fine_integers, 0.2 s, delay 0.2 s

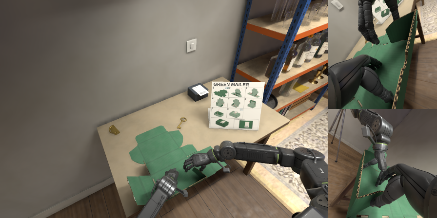R 478 -89 853, 14 34 -93, 38 85 37, 63, tips 12 2 105, 18 76 106, 3 78 105, -10 76 102, -23 74 92. L 494 8 794, 2 -1 -100, -75 66 -2, 81, tips 13 11 103, 18 -89 104, 4 -89 105, -11 -90 102, -23 -87 86. Base. Camera 145 184 1672, 67 -30 -68, -47 -88 -8
47786,-8929,85253,6218,29524,5659,6254,1218,157,10525,1755,7571,10588,327,7770,10518,-1041,7591,10215,-2278,7404,9194,49381,791,79365,-12893,28497,-258,8060,1295,1062,10310,1785,-8924,10418,374,-8885,10542,-1053,-8998,10243,-2314,-8651,8649,0,0,0

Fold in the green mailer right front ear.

44214,-4956,83010,4175,30078,5883,1678,1379,2152,10081,1753,6398,10435,329,6847,10459,-1041,7403,10216,-2276,7507,9209,49329,920,78452,-12946,28704,269,8060,1226,1027,10324,1779,-8925,10434,396,-9266,10570,-1047,-8995,10246,-2348,-8802,8539,-1,-1,3
